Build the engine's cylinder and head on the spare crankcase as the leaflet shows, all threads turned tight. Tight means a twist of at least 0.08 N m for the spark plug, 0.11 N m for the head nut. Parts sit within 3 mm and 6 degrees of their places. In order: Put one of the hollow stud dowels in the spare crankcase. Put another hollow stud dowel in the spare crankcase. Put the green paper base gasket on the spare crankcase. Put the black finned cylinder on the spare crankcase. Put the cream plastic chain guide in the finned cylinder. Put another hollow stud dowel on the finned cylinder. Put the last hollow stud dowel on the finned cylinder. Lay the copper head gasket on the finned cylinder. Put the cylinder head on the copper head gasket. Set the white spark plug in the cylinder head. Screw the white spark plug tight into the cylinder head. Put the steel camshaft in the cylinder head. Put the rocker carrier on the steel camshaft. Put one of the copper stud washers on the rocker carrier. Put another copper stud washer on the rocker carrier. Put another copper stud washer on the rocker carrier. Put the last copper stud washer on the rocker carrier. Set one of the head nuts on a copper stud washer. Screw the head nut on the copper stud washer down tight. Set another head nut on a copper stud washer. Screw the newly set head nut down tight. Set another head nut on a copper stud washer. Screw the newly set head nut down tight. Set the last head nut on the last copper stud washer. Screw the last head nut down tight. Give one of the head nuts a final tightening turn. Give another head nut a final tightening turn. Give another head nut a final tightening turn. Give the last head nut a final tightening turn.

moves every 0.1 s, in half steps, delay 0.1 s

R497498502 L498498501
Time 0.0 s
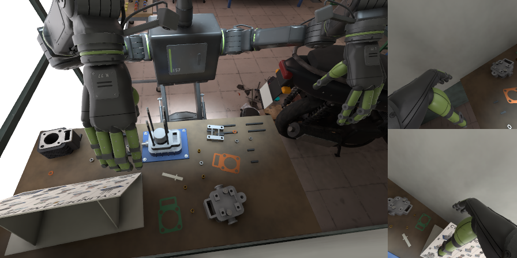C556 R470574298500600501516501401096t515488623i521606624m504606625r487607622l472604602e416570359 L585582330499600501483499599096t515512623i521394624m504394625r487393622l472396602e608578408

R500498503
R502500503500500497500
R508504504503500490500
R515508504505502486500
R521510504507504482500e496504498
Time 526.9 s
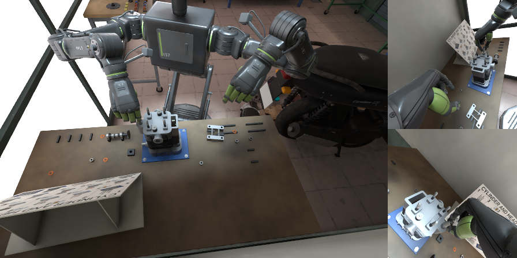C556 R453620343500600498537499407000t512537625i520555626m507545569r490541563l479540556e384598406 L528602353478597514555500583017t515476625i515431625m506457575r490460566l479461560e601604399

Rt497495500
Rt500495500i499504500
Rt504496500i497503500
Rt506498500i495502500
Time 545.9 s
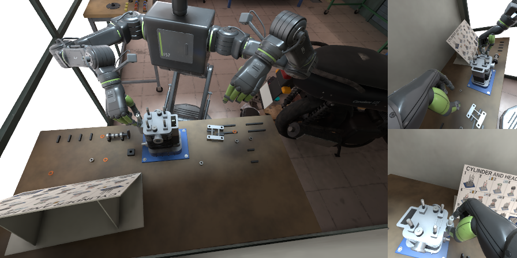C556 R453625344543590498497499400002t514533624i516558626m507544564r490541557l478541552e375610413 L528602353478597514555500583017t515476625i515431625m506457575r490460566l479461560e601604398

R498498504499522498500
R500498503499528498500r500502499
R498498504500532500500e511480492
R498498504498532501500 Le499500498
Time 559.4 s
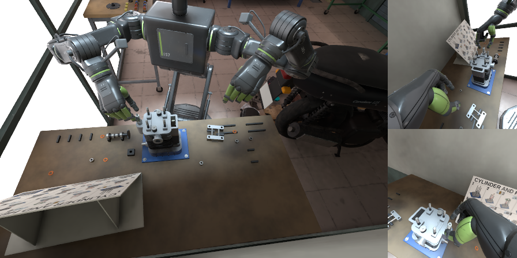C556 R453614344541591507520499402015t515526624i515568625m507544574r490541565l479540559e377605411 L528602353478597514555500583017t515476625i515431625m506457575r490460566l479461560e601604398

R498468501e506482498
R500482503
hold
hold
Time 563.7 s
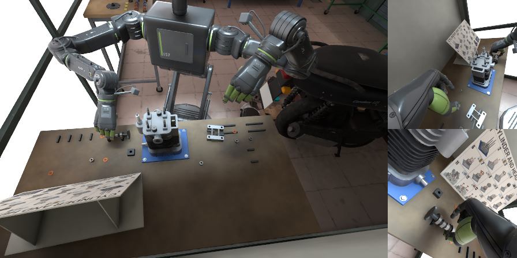C556 R417662353478598497513500401020t515522624i515571626m507544574r490541565l479540559e364617427 L528602353478597514555500583017t515476625i515431625m506457575r490460566l479461560e601604398

R500514503t500505500i500494500
Rt500504500i500494500
Rt500504500i500494500
R498498501t500504500i500494500
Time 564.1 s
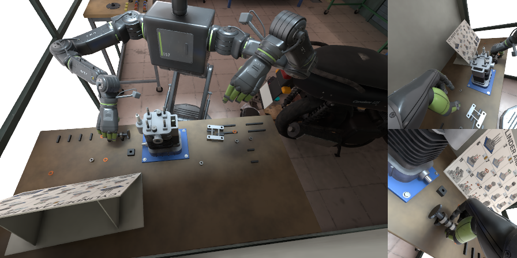C556 R417666353478598497514500401011t515528624i515565626m507544574r490541565l479540559e364619427 L528602353478597514555500583017t515476625i515431625m506457575r490460566l479461560e601604398

Rt500504500i501494500
Rt500499500
Rt501511497i502488496m500500499r500500499l500500499
Rt502524491i504476489m500500497r500500497l500500497
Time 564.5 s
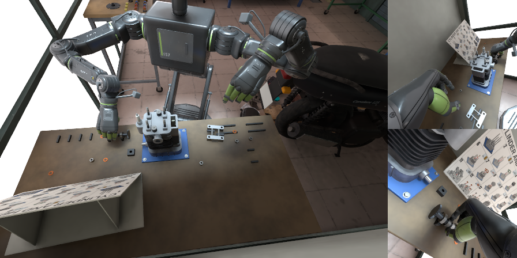C556 R417666353478598497514500401007t515530625i516560626m507544574r490541565l479540559e364619427 L528602353478597514555500583017t515476625i515431625m506457575r490460566l479461560e601604398

Rt504536484i506468482
Ri505470483m500500497r500500497
Rt504536483i504468481m500500497r500500497l501501498
R500494503t505534484i505469482m500500497l501501498
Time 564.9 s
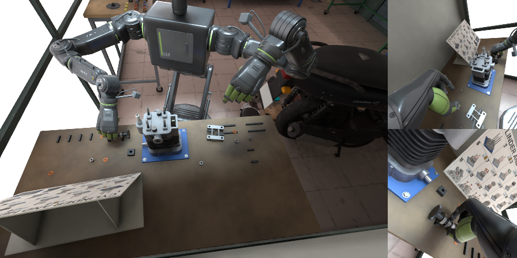C556 R417666353478598497514500401003t515532624i517557625m507544571r490541562l479540556e364619427 L528602353478597514555500583017t515476625i515431625m506457575r490460566l479461560e601604398

R498490501t504527489i504476488m500500497r500500497l501501498
R500484500t503518494i502483493m500500497l500500498
R501478502t503517495i502484494m500500497r500501497l500500498
R500476503500500500500m500500497l500500498
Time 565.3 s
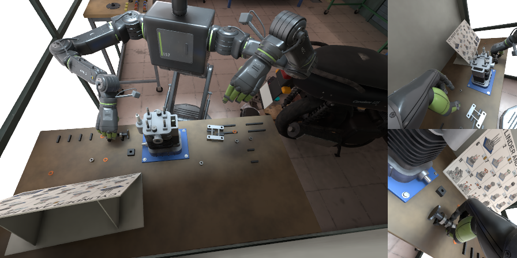C556 R417665353478598497514500401004t514532624i516557625m507544567r490541559l479541554e364619427 L528602353478597514555500583017t515476625i515431625m506457575r490460566l479461560e601604398

R500478503t504522492i504480491m500500497r499501498l500501498
R498484501t504525490i504476489m500501498r499501498
Rt504528488i504472486m500501498
Rt506531486i502469483r500501499
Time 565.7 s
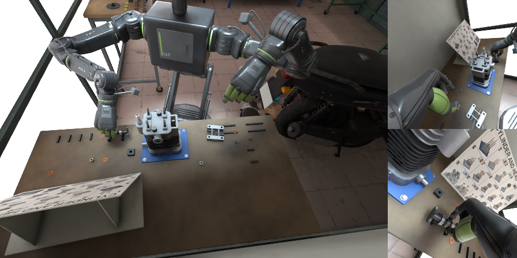C556 R417661353478597497514500401003t515532624i520557626m507544563r490542557l478541552e364617427 L528602353478597514555500583017t515476625i515431625m506457575r490460566l479461560e601604398

Rt507534483i504466480
Rt508536482i506465479
Rr500501500
Ri507466480
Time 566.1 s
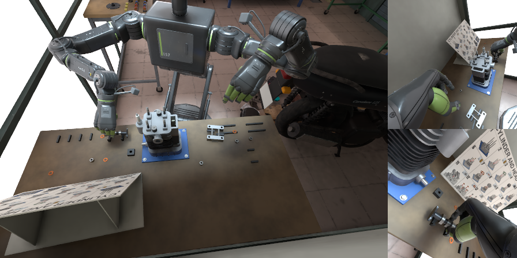C556 R417661353478597497514500401003t515533624i516557625m507545562r490542556l478542551e364617427 L528602353478597514555500583017t515476625i515431625m506457575r490460566l479461560e601604398

R501488502
R501472502
R500452503e499476498
R500436503e499462496
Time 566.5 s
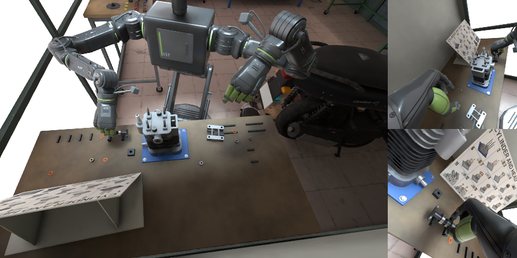C556 R417659353478597497514500401003t515533624i516557625m507545562r490543556l478542551e364616426 L528602353478597514555500583017t515476625i515431625m506457575r490460566l479461560e601604398

R498420501 Le499502498
R500416503
R498410501
R498416501
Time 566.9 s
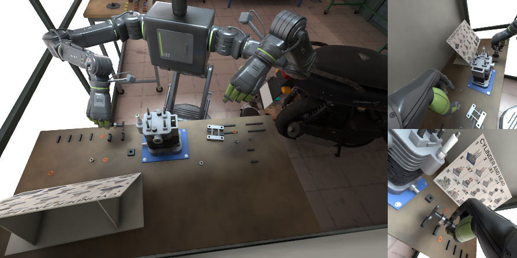C556 R417643353478597497514500401003t515533624i516557625m507545562r490543556l478542551e364607426 L528602353478597514555500583017t515476625i515431625m506457575r490460566l479461560e601604398

R500412500
R500410500
R504414502
R511414502
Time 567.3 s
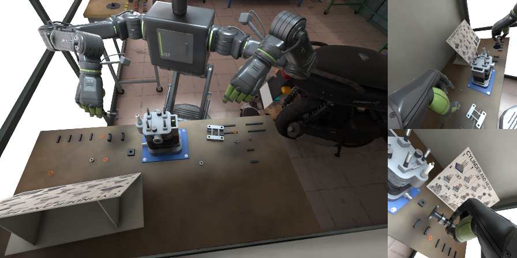C556 R417625353478598497514500401003t515533624i516557625m507545562r490543556l478542551e366599424 L528602353478597514555500583017t515476625i515431625m506457575r490460566l479461560e601604398

R524420499
R542428496
R558446494
R571464492
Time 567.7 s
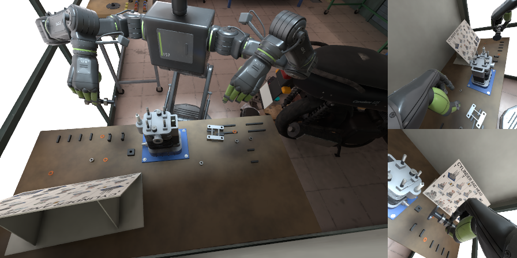C556 R422608352478598497514500401003t515533624i516557625m507545562r490543556l478542551e372591419 L528602353479597514555500583017t515476625i515431625m506457575r490460566l479461560e601604398

R578480491
R581490492e558474464
R581496492
R581500492
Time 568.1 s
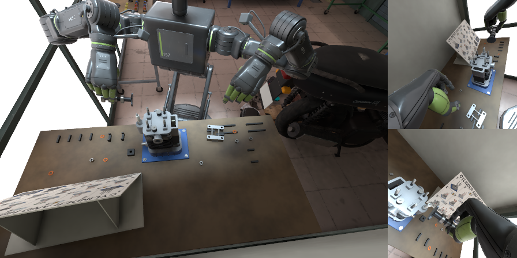C556 R439603350478598497514500401003t516533624i516557625m507545562r490543556l478542551e384585410 L528602353478597514555500583017t515476625i515431625m506457575r490460566l479461560e601604398

R581504492
R581508492
R575516494
R564526495
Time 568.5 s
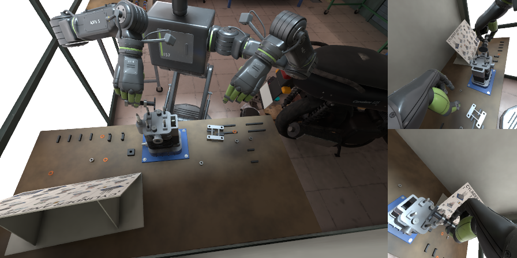C556 R457605347478597497514501401003t516533624i516557625m507545562r490543556l478542551e398582403 L528602353478597514555500583017t515476625i515431625m506457575r490460566l479461560e601604398

R545536496
R522540499e513514490
R505536504
R498524504
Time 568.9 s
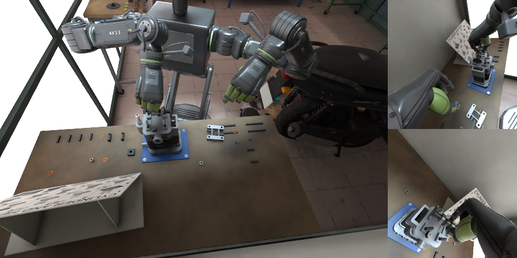C556 R468613345478597497514501401003t516533624i516557625m507545562r490543556l478542551e406585399 L528602353478597514555500583017t515476625i515431625m506457575r490460566l479461560e601604398

R498512504
hold
R500498503
hold
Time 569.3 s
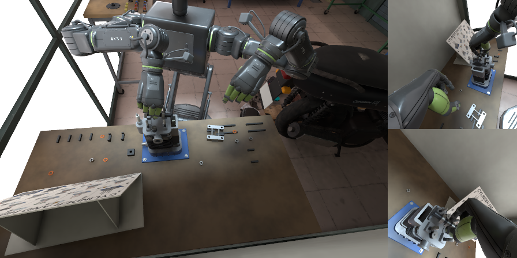C556 R468617346478598497514500401003t516533624i516557625m507545562r490543556l478542551e405587398 L528602353478597514555500583017t515476625i515431625m506457575r490460566l479461560e601604398

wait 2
R500498503
R500502503
R500506503
R500506503
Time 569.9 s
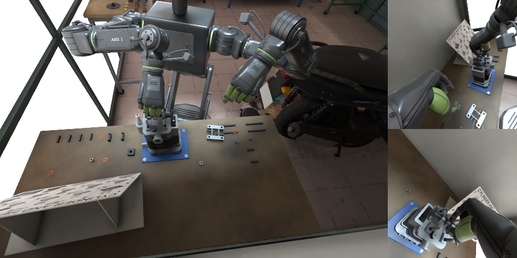C556 R468617345478598497514500401003t516533624i516557625m507545562r490543556l478542551e405587398 L528602353478597514555500583017t515476625i515431625m506457575r490460566l479461560e601604398

R501506504
R502506503
R501506502
R500506503
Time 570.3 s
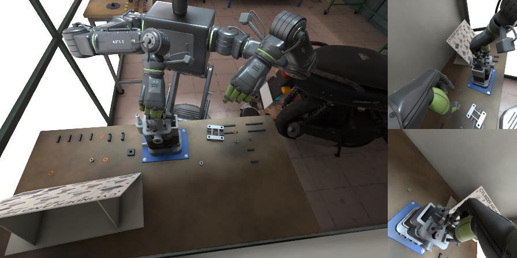C556 R469620346478598497514500401003t516533624i516557625m507545562r490543556l478542551e405588398 L528602353478597514555500583017t515476625i515431625m506457575r490460566l479461560e601604398

R500506503500502497500
R500506503
R497506502500500500500
R497508502
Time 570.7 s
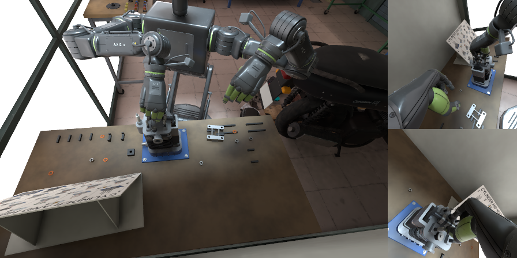C556 R469622346479598498513500401003t516533624i516557625m507545562r490543556l478542551e405589398 L528602353478597514555500583017t515476625i515431625m506457575r490460566l479461560e601604398

R500508503
R500506503
R500504503
R500506503
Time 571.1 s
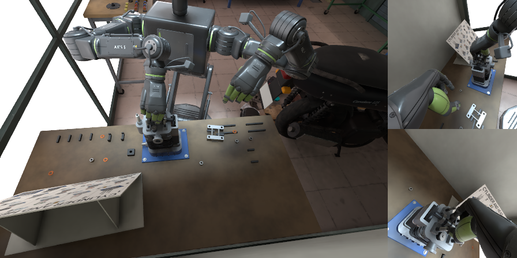C556 R469624345478598498514501401003t516533624i516557625m507545562r490543556l478542551e405591397 L528602353478597514555500583017t515476625i515431625m506457575r490460566l479461560e601604398

hold
R498502504
hold
R500500503
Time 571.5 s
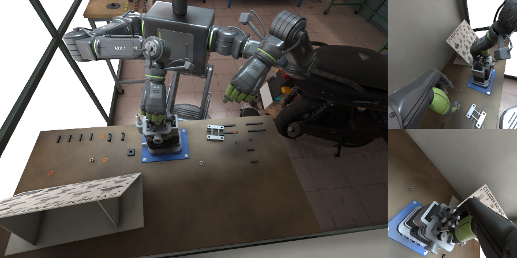C556 R469625346479598498514500401003t516533624i516557625m507545562r490543556l478542551e404591397 L528602353478597514555500583017t515476625i515431625m506457575r490460566l479461560e601604398

hold
R500496503
hold
hold
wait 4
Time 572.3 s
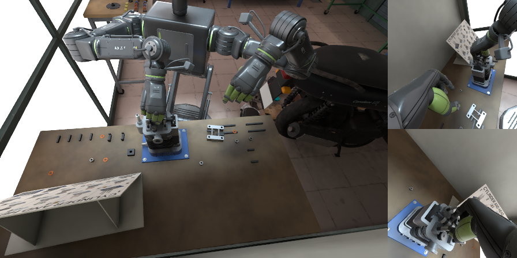C556 R469625346479598498514501401003t516533624i516557625m507545562r490543556l478542551e404591397 L528602353478597514555500583017t515476625i515431625m506457575r490460566l479461560e601604398

hold
Rt505526489i505474488
Rt501508498i501492498
Rt500499500i500501500
Rt500497500i500503500
Rt501497499i500503499
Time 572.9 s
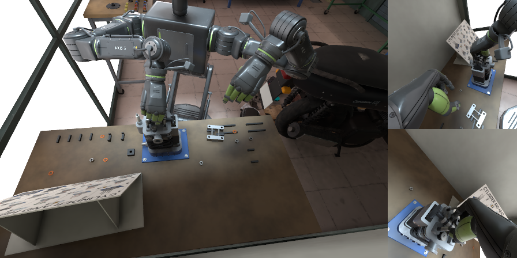C556 R469625346479598498514501401006t515531624i516560626m507545562r490543556l478542551e404591397 L528602353478597514555500583017t515476625i515431625m506457575r490460566l479461560e601604398

R497498502
Rt501498500
hold
Rt500497501
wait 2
R500492503
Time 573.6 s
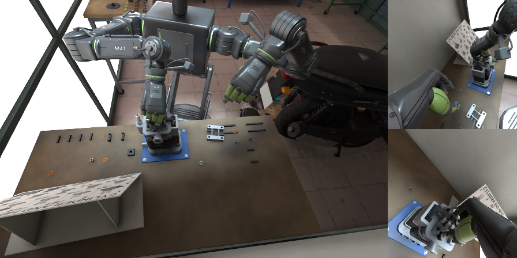C556 R469625346479598498514501401008t516530623i516562625m507545562r490543556l478542551e404591397 L528602353478597514555500583017t515476625i515431625m506457575r490460566l479461560e601604398

R500482503t500497500
R500464503t500497500
R498450504t500501500i500501500m500500502r500499502l500499502
R497444502t500502501m500499507r500500504l500499503
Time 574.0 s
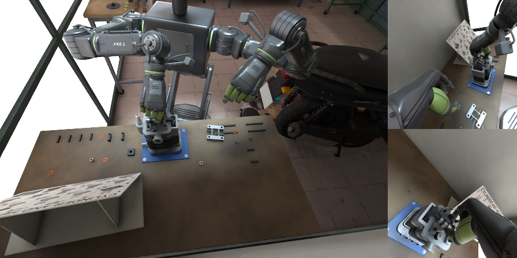C556 R469620346479598498514501401011t516527624i516562625m507545562r490543556l478542551e405589398 L528602353478597514555500583017t515476625i515431625m506457575r490460566l479461560e601604398

R498446501t500503501m500499505r500499504l501497504
R498458501m499499507r500497504l501499505
R497470502i499500500m499500505r500498504
R498484504t499501500m500500505r500498504l500500503
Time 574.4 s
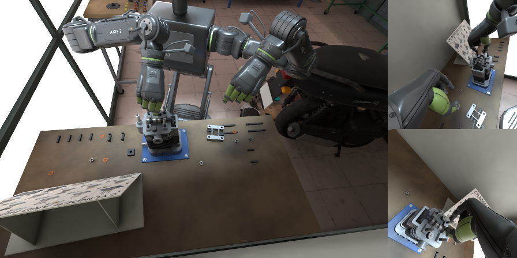C556 R469610346479598498514500401008t516530625i516563625m506543570r490540561l479539556e407584399 L528602353478597514555500583017t515476625i515431625m506457575r490460566l479461560e601604398

Rr500500502
Rm500500502r500500502l500500502
R498498501
Rr500500502
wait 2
R502484503500494500500t500492500i500507500 L518498507500496500500
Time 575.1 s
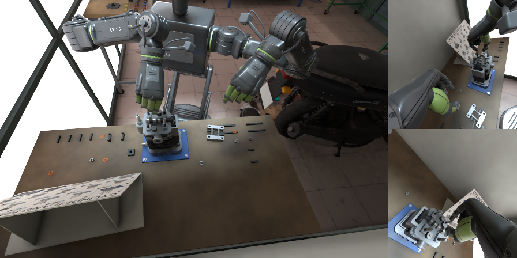C556 R469609346479598498514500401008t515530624i515563625m506543574r490540566l479539560e407583399 L528602353478597514555500583017t515476625i515431625m506457575r490460566l479461560e601604398

R512476506500486497500t500480500i500519500 L540496510500490500500
R536490515502476496500t500470500i499530500 L564496515500486500500
R558516521504470495500t500469500i500531500 L579498519500482500500
R570536523504466495500e520522487 L589498519500480500500
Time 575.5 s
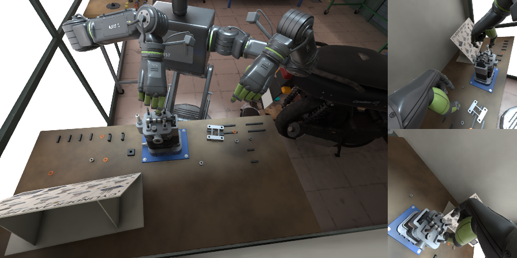C556 R473606347480598496523501403034t515513625i515581626m506543574r490540566l479539560e408583399 L536602355478597513550500587017t515476625i515431625m506457575r490460566l479461560e605604404

R570544523504466495500 L586496518499480498500
R567546523505466494500 L572496516499482498500
R567548523504464492500 L554496512500486500500
R567548523504464492500 L537496510500492500500
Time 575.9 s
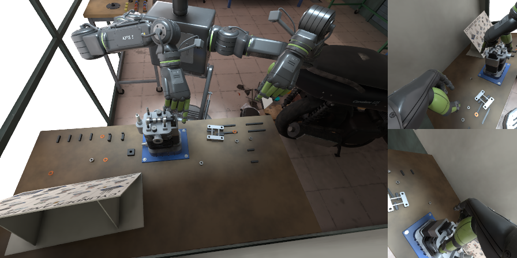C556 R489615351485599495547503412065t515492624i515602625m506543574r490540566l479539560e413589395 L554602358476597509537500593017t515476625i515431625m506457575r490460566l479461560e611606418

R568546521502464493500e529532488 L523498508499494498500
R568546521504464495500e528510494 L511498504
R570548523505464494500e529490498
R567550523504464492500e530484500
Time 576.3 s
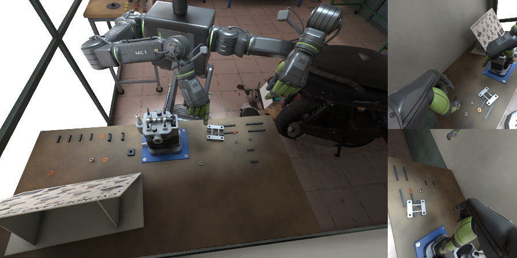C556 R504626355491599494570502428065t515492624i515602625m506543574r490540566l479539560e419595393 L560602359476597507532501595017t515476625i515431625m506457575r490460566l479461560e613606423

R563550521504466492500e534490499
R560556520504466495500e536518495
R555560516502466493500e540546490
R542568513504466492500e530564490
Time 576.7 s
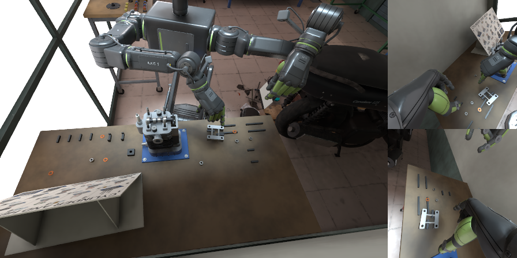C556 R519638359496600496586501449065t515492624i515602625m506543574r490540566l479539560e426595392 L560602359476597507532501595017t515476625i515431625m506457575r490460566l479461560e613606423

R527570510505468494500e522566493
R513562508504474495500e515552496
R504550505502482496500e506542498
R500536503500490497500
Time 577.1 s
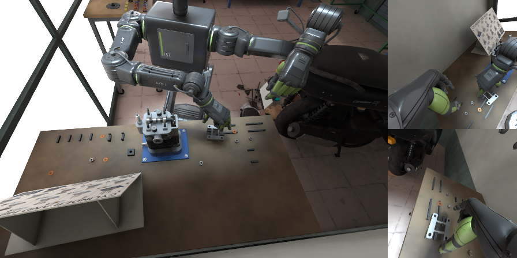C556 R526653360501600499595499470065t515492624i515602625m506543574r490540566l479539560e430607391 L560602358476597508532501595017t515476625i515431625m506457575r490460566l479461560e612606422

R498524501
R497512502
hold
hold
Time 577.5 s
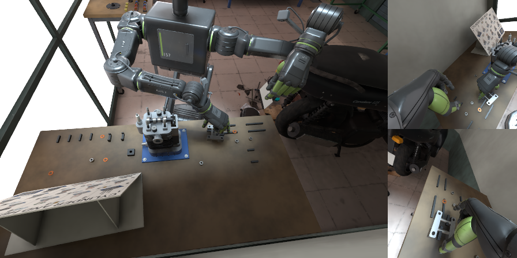C556 R526659360502600499597498474065t515492624i515602625m506543574r490540566l479539560e430612391 L560602359476597507532501595017t515476625i515431625m506457575r490460566l479461560e612606422

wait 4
L497496502
L495496504
hold
hold
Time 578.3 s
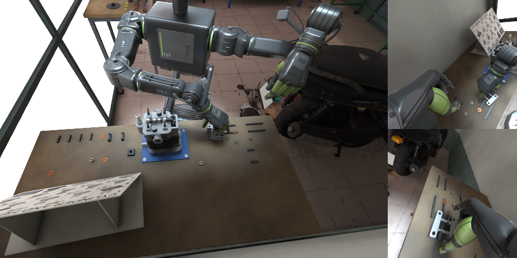C556 R526659361502600499597498474065t515492624i515602625m506543574r490540566l479539560e430612391 L560602359476597507532501595017t515476625i515431625m506457575r490460566l479461560e612606422

hold
R500508500
R502518499499502498500
R500526500
R498528501t500505500i500496500
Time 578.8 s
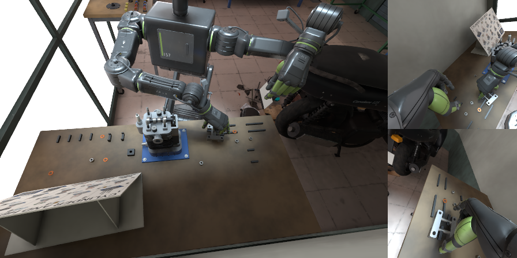C556 R527661360503600499596497474065t515492624i515602625m506543574r490540566l479539560e430613391 L560602359476597507532501595017t515476625i515431625m506457575r490460566l479461560e612606422

R498524501
R498518501t500505500i500495500
Rt500504500i500495500
Rt500505500i500495500
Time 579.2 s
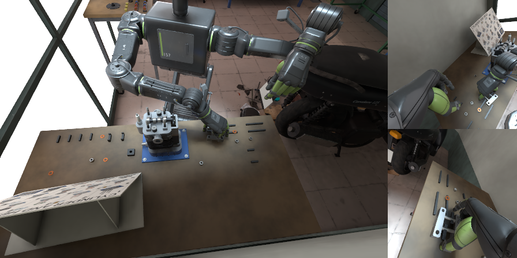C556 R527667360503600498596497473058t515497624i515597625m506543574r490540566l479539560e430617391 L560602359476597507532501595017t515476625i515431625m506457575r490460566l479461560e612606422

R500498503t500505500i500495500
Rt500502500i500495500
Rt500505501i500495501
Rt500513501i500488501m500500498r500500498l500500498
Rt501522500i501480500m500500497r500500497l501500497
Rt501522500i501479500m500500497
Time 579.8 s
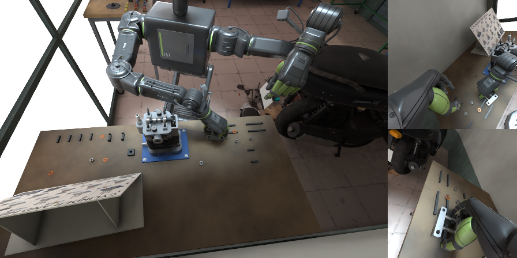C556 R527667360503600498596497473051t515501625i515591626m506544573r490540565l479539559e430617391 L560602359476597507532501595017t515476625i515431625m506457575r490460566l479461560e612606422

Rm500500497r500500497l501501497
Rm500500497r500500497
R498496501m500500497r500500497l500500498
R498490501m500500497r500500497l500500498
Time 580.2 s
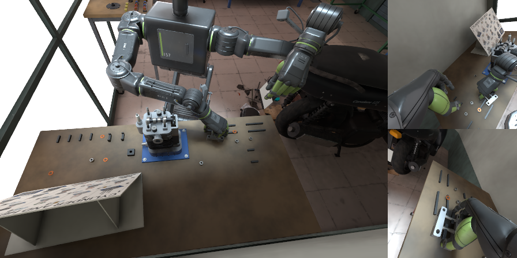C556 R527667360503600498596497473050t515502625i515591626m506544569r490540561l479540555e430617391 L560602359476597507532501595017t515476625i515431625m506457575r490460566l479461560e612606422

R498484501
R498478504m500500497r500501497l500501498
R497474502
R498476501m500500497l500501498
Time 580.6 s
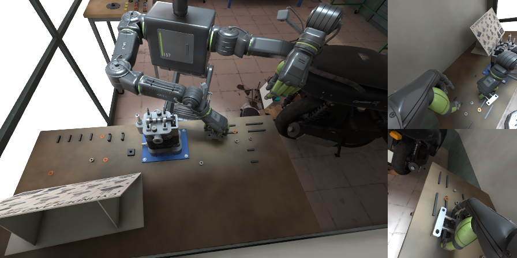C556 R527664360503600498596497473050t515502625i515591626m506544566r491540558l479541553e430616391 L560602359476597507532501595017t515476625i515431625m506457575r490460566l479461560e612606422

R498484501m500501498r499501499
R500490503
hold
Rr500501499
